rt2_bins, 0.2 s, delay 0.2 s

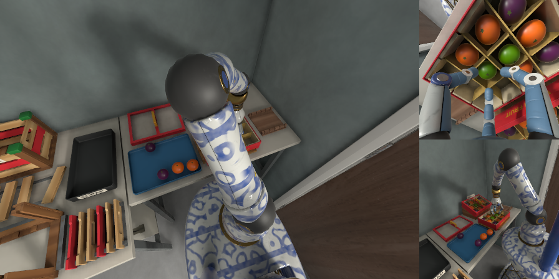R 416 -86 81, 0 0 -100, 94 34 0, 46, tips 0 -31 145, 27 16 146, -27 15 147. Base. Head -16 56. Camera 8 131 672, 54 -15 -83, -27 -96 0

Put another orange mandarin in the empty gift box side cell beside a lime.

0 115 164 128 127 127 118 149 128 127 128 128 128 128 128 128 128 128 128 128 128 128
